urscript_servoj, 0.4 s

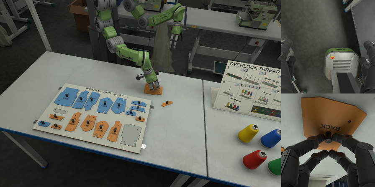R joints 22 -12 60 62 160 119 -4, 548 -290 27, 33 24 -91, -60 80 0, 12, tips 18 -13 147, 18 15 147, -18 7 147, -18 -7 147. L joints 0 -23 65 84 111 158 -159, 467 195 85, 18 0 -98, 0 -100 0, 126, tips 18 74 147, 18 -74 147, -18 -74 147, -18 74 147. Torso joints 698. Base. Camera 833 -1021 826, -31 58 -75, 85 53 6
servoj([0.3786, -0.2110, 1.0505, 1.0891, 2.7924, 2.0795, -0.0713]) # right
rq_move(231) # right
set_thumb([0.018, -0.013, 0.147]) # right
set_index([0.018, 0.015, 0.147]) # right
set_middle([-0.018, 0.007, 0.147]) # right
set_ring([-0.018, -0.007, 0.147]) # right
servoj([-0.0026, -0.3988, 1.1390, 1.4715, 1.9444, 2.7589, -2.7710]) # left
rq_move(0) # left
set_thumb([0.018, 0.074, 0.147]) # left
set_index([0.018, -0.074, 0.147]) # left
set_middle([-0.018, -0.074, 0.147]) # left
set_ring([-0.018, 0.074, 0.147]) # left
set_torso([0.698])
set_base([0.000, 0.000, 0.0000])

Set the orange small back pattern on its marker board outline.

servoj([0.3784, -0.2112, 1.0560, 1.0896, 2.7882, 2.0874, -0.0735]) # right
rq_move(255) # right
set_thumb([0.018, -0.009, 0.146]) # right
set_index([0.018, 0.010, 0.145]) # right
set_middle([-0.018, 0.001, 0.144]) # right
set_ring([-0.018, -0.001, 0.144]) # right
set_base([0.000, 0.000, -0.0002])
